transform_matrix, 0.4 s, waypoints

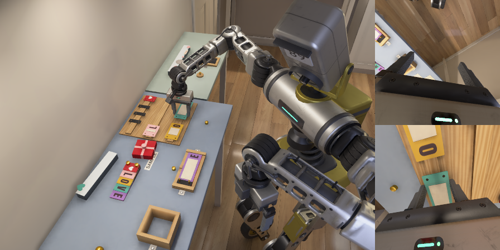R 286 -487 33, -1 0 -100, 76 -65 -1, 57. L 358 187 268, 0 0 -100, 0 100 0, 110. Base. Camera 641 518 952, -26 -68 -68, -92 40 -5
right matrix: 0.649 0.761 -0.006 0.286 0.761 -0.649 0.001 -0.487 -0.004 -0.005 -1.000 0.033; gripper: 0.057
left matrix: -1.000 -0.001 0.000 0.358 -0.001 1.000 0.000 0.187 0.000 0.000 -1.000 0.268; gripper: 0.110
base: 0.000 0.000 0.000

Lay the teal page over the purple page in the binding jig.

right matrix: 0.649 0.761 -0.006 0.334 0.761 -0.649 0.001 -0.358 -0.003 -0.006 -1.000 0.070; gripper: 0.054
left matrix: -1.000 -0.001 0.000 0.358 -0.001 1.000 -0.001 0.187 0.000 -0.001 -1.000 0.268
